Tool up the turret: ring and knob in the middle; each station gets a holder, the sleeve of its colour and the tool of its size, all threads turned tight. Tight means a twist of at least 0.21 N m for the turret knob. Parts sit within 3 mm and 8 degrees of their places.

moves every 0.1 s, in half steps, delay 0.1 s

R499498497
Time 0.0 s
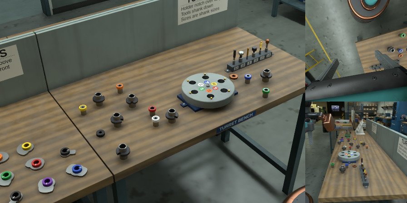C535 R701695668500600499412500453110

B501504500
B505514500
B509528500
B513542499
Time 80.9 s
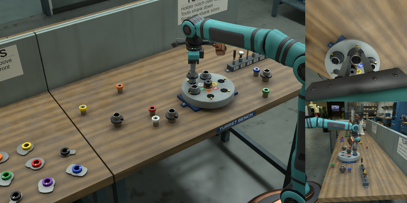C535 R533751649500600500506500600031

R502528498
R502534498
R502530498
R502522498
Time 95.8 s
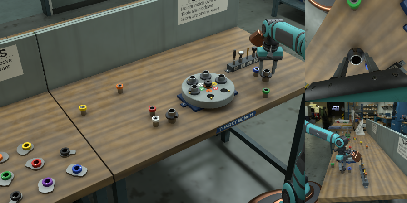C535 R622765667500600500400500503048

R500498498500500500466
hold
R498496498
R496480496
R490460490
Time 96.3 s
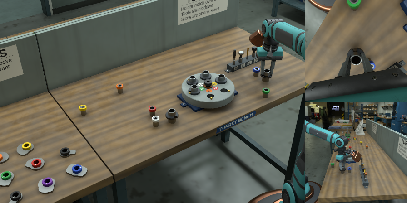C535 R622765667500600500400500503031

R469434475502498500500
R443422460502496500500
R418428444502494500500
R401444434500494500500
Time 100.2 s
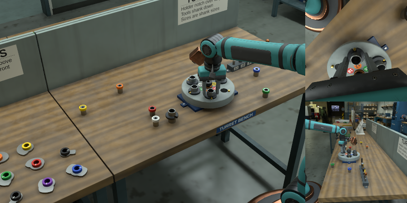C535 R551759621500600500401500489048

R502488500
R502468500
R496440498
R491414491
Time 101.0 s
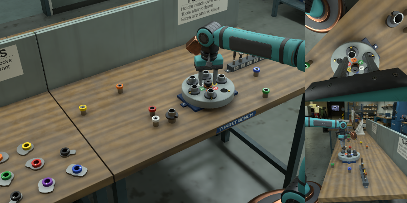C535 R544744617500600501401500489048

R390510430
R388516427
R388520429498498502500
R388522430498496502500
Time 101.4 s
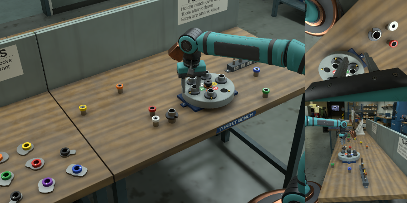C535 R525746606501600501401501487048

R402532438
R426546451
R454552469
R478546485
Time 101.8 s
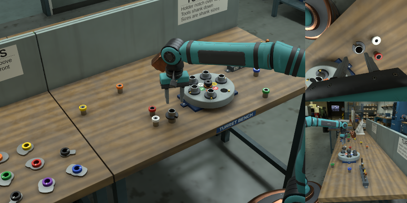C535 R509752596501600500401501486048

R493530495
R500514498
hold
R502498498
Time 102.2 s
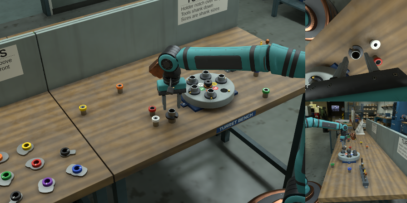C535 R507758595500600500401500486048

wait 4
R504498501
hold
hold
hold
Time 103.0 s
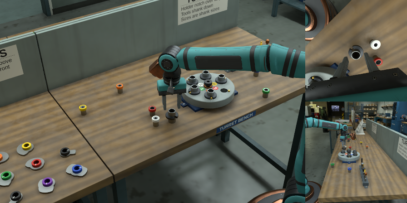C535 R508758595500600500401500486048

R504508499
R504520499
R504530499
R502532498
R502526500
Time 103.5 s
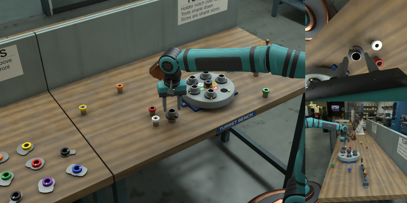C535 R508761595500600500401500486048

R502518500
hold
hold
hold
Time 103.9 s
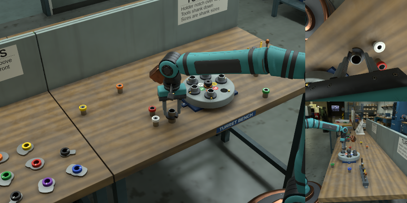C535 R508765595500600500401500486048

R502498498500500500460
R502498498500500500460
R502498498500500500464
hold
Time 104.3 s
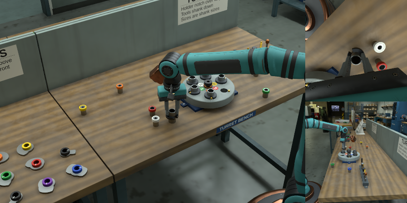C535 R508765595500600500401500486031

R504486501
R506466501500498500500
R515438506500494500500
R534410517500490500500
R556400533502484502500
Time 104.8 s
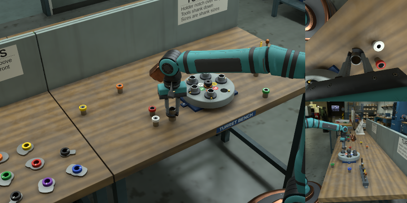C535 R508761595500600500401500485031

R581406547502480502500
R599424558500476500500
R610442565500476498500
R616458569501476498500
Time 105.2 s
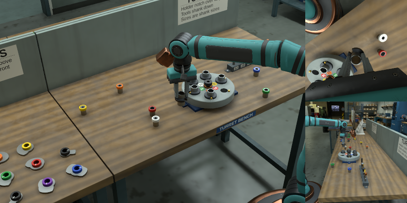C535 R520746602499600500403499474031

R619470570502474501500
R624478571500474500500
R624486573501474498500
R622498571501476498500
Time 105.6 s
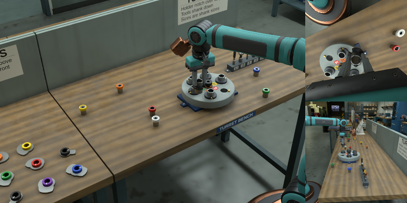C535 R539740614499600500408499460031

R619510571503476499500
R607528564503480499500
R588544551501486498500
R560550535501492498500
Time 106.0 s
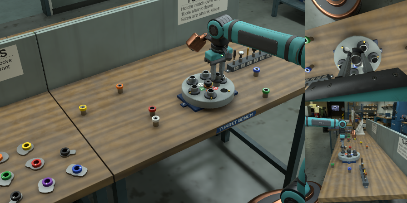C535 R559741626499600500415499447031

R533546519
R514530507
R504514501500498500500
hold
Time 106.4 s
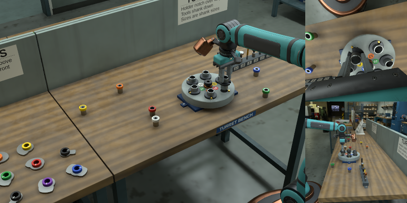C535 R567749631500600500417500445031

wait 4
R501498498
hold
hold
hold
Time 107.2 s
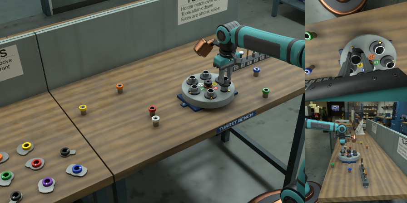C535 R567750631500600500417500444031

R499500497
R499506497
R499514497
R501522498
R501528498
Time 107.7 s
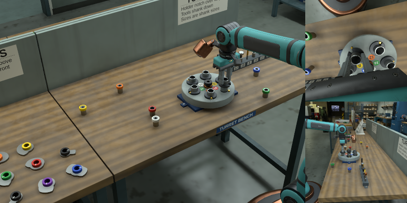C535 R567752631500600500417500444031

R501532498
R501530498
R501522498
R501512498
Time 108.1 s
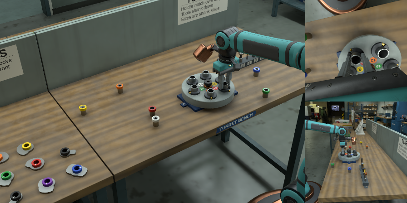C535 R567757631500600500417500444031

hold
hold
R501500498500500500517
hold
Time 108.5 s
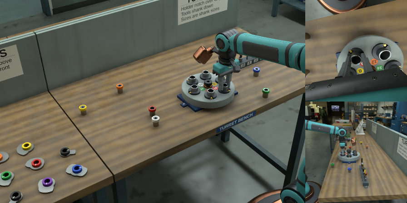C535 R567759631500600500417500444031

hold
hold
R501496498
R501480498
R501458498
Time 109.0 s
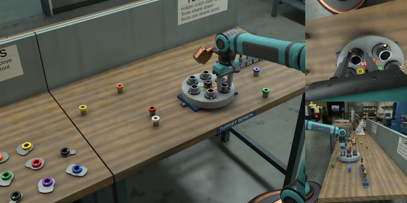C535 R567759631500600500417500444048

R508430498
R522414500
R552430502500498500500
R584462504500496500500
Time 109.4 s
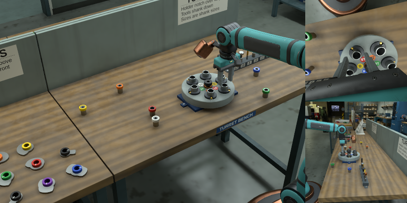C535 R568750631500600500417500444048

R610496506500496500500
R624516508500494500500
R629526508501494498500
R630530508501494498500
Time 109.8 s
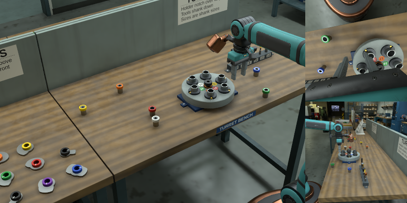C535 R581746632499600500418499442048

R628534508501494498500
R621538506
R596550506501496498500
R569558503
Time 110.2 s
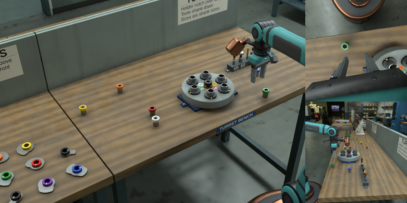C535 R605752633499600500421499439048

R539554503
R518542499
R507522498
hold
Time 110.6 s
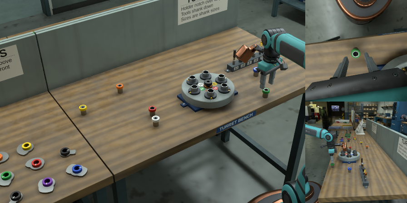C535 R614761634499600500421500438048

R501500498
hold
hold
R500512500
R500524500
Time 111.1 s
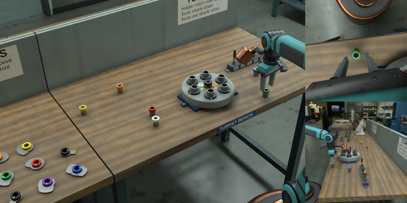C535 R614762634500600500421500438048

R500530500
R500526497
R500516497
hold
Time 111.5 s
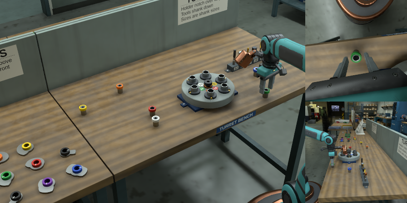C535 R614767634500600500421500438048

hold
R501498498500498500460
R501498498500498500460
R501498498500500500460
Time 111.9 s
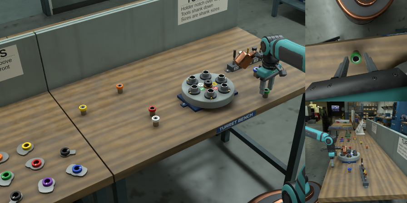C535 R614768634500600500422500438033

R501498498500500500490
R501496498500500500490
R498480499500500500490
R494458498
R475430496
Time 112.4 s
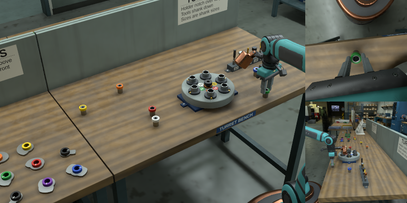C535 R614767634500600500422500438031

R454410494
R424410493
R403420494
R385438493
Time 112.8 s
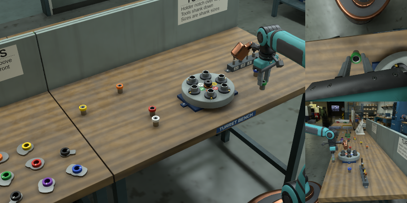C535 R608754634500600500422500438031

R375452493
R369466490
R368474489
R365482490
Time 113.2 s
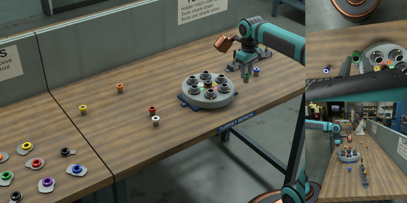C535 R587745633501600500422501438031

R365486490
R365488490
R365488490
R367490491
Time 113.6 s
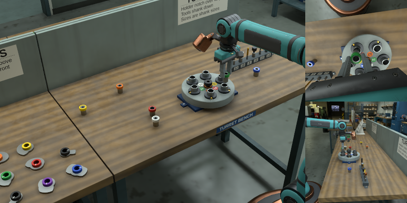C535 R564743631501600500422501438031

R369492491
R385500493
R405510494
R437520496
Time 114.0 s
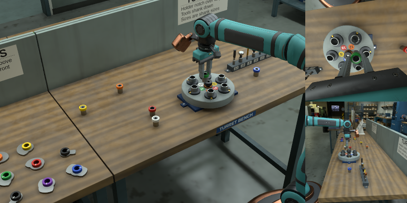C535 R542742630501600500422501438031

R465522495
R487516497
hold
hold
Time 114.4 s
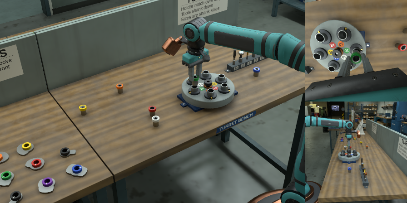C535 R534745629500600500422500438031

hold
R503502500
R502508501
R502516501
R503522500
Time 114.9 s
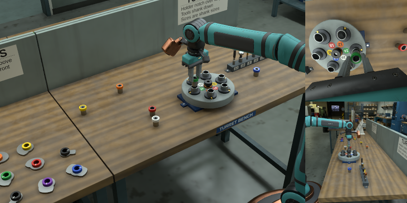C535 R534746629500600500422500438031

R503530500
R501534498
R501530498
R501522498
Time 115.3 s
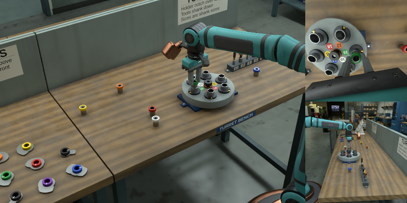C535 R534751630500600500422500438031

R503512500
hold
hold
R501500498500500500517
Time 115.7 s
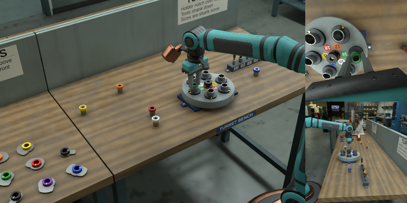C535 R534755630500600500422500438031

hold
hold
hold
R503494500
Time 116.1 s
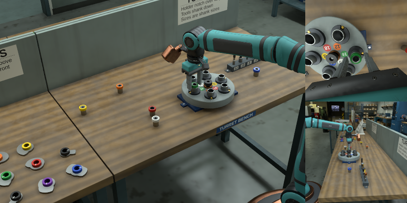C535 R534755630500600500422500438048

R503480500
R500460497
R493434489
R480420477
